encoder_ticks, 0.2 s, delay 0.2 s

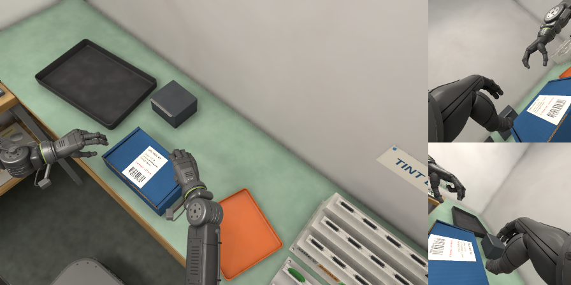R joints 60 55 -58 96 118 -35 -39, 581 -138 184, 22 56 -80, 50 64 58, 46, tips 13 9 104, 18 68 105, 3 68 105, -10 69 102, -23 70 92. L joints 60 57 -77 138 -7 -53 79, 492 73 185, 63 -32 -70, -63 32 -71, 46, tips 12 -10 104, 20 -68 105, 6 -68 105, -8 -34 55, -18 -33 50. Torso joints 806. Base. Camera 318 -401 981, 44 24 -87, 59 -81 7
2726,2672,1391,3138,3396,1650,1608,46,13,9,104,18,68,105,3,68,105,-10,69,102,-23,70,92,2729,2695,1177,3620,1965,1444,2950,46,12,-10,104,20,-68,105,6,-68,105,-8,-34,55,-18,-33,50,806,0,0,2048

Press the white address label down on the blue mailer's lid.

done
